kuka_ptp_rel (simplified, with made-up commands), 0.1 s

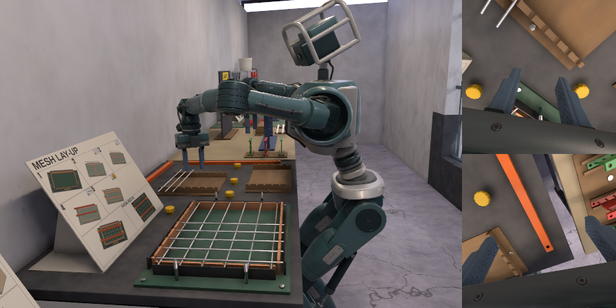R joints 109 82 -93 126 -78 102 -123, 329 -339 161, -1 -1 -100, -19 -98 1, 110. L joints 109 36 -110 95 105 -81 -6, 483 167 111, -1 0 -100, -87 -49 1, 44. Torso joints 316. Base. Camera 146 1391 436, 16 -96 -22, -99 -15 -5

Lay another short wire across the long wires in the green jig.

R: PTP_REL {A1 0.09, A2 -0.11, A3 0.07, A4 -0.12, A5 0.12, A6 0.14, A7 0.01}
L: PTP_REL {A1 -0.73, A2 -3.99, A3 0.78, A4 -4.49, A5 0.90, A6 -0.34, A7 -4.25}
SET_torso({t1 -1.0})
